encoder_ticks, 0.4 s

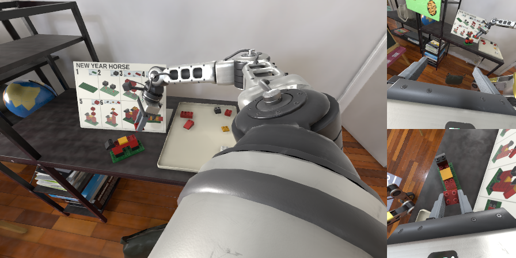R joints 60 74 -72 85 -72 56 -53, 489 -382 114, 32 42 -85, 80 -60 0, 31. L joints -29 48 57 107 124 -88 122, 318 401 276, 53 -78 -34, -82 -57 4, 110. Torso joints 395. Base. Head -62 43. Camera 80 -73 524, 35 -65 -68, -88 -48 0
2733,2885,1225,3012,1231,2688,1449,31,1723,2589,2697,3269,3459,1051,3432,110,395,0,0,2048,1348,2533

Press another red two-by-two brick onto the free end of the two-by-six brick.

2745,2787,1219,2933,1227,2725,1372,0,1723,2589,2698,3269,3460,1050,3432,110,394,0,0,2048,1348,2533
